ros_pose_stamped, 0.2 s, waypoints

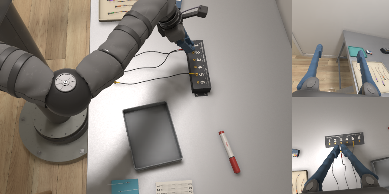R 644 13 113, 43 13 -89, 28 -96 0, 3. L 314 607 195, 93 6 -36, 9 -99 8, 124. Camera 596 -557 896, -7 42 -90, 99 16 0
right_pose: {position: {x: 0.6441, y: 0.0126, z: 0.1134}, orientation: {x: -0.963, y: -0.138, z: -0.230, w: 0.032}}
right_gripper: {position: 0.0033}
left_pose: {position: {x: 0.3143, y: 0.6068, z: 0.1951}, orientation: {x: 0.822, y: 0.061, z: 0.566, w: 0.006}}
left_gripper: {position: 0.1240}

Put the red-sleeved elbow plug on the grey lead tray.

right_pose: {position: {x: 0.6023, y: 0.0019, z: 0.1457}, orientation: {x: -0.964, y: -0.142, z: -0.223, w: 0.035}}
right_gripper: {position: 0.0000}
left_pose: {position: {x: 0.3143, y: 0.6067, z: 0.1952}, orientation: {x: 0.822, y: 0.061, z: 0.566, w: 0.006}}
